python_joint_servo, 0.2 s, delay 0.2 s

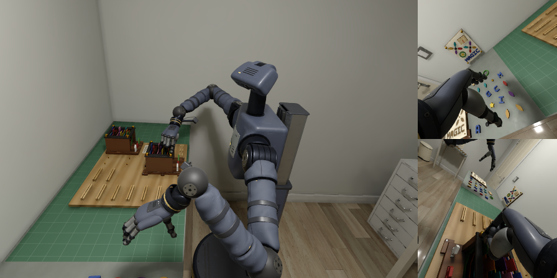R joints 101 71 -112 126 121 -30 -43, 410 -138 157, 9 30 -95, 25 92 31, 0, tips 21 44 80, 18 46 124, 6 44 74, -10 40 66, -22 39 59. L joints 6 61 36 121 70 -103 13, 403 455 246, 0 0 -100, -100 0 0, 96, tips 15 12 123, 21 -106 124, 4 -106 125, -13 -107 122, -28 -104 102. Torso joints 653. Base. Camera 305 902 784, -7 -88 -46, -100 4 7
right.servo_j([1.761, 1.247, -1.947, 2.202, 2.104, -0.521, -0.748])
right.gripper.move(0.000)
right.move_thumb(0.021, 0.044, 0.080)
right.move_index(0.018, 0.046, 0.124)
right.move_middle(0.006, 0.044, 0.074)
right.move_ring(-0.010, 0.040, 0.066)
right.move_little(-0.022, 0.039, 0.059)
left.servo_j([0.105, 1.073, 0.620, 2.119, 1.215, -1.802, 0.229])
left.gripper.move(0.096)
left.move_thumb(0.015, 0.012, 0.123)
left.move_index(0.021, -0.106, 0.124)
left.move_middle(0.004, -0.106, 0.125)
left.move_ring(-0.013, -0.107, 0.122)
left.move_little(-0.028, -0.104, 0.102)
torso.move(0.653)
base.move(0.000, 0.000, 0.000)

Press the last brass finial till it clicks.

right.servo_j([1.796, 1.252, -1.931, 2.218, 2.086, -0.569, -0.687])
right.move_thumb(0.022, 0.045, 0.082)
right.move_index(0.017, 0.049, 0.125)
right.move_middle(0.006, 0.043, 0.074)
left.servo_j([0.109, 1.076, 0.622, 2.118, 1.219, -1.806, 0.231])
torso.move(0.652)
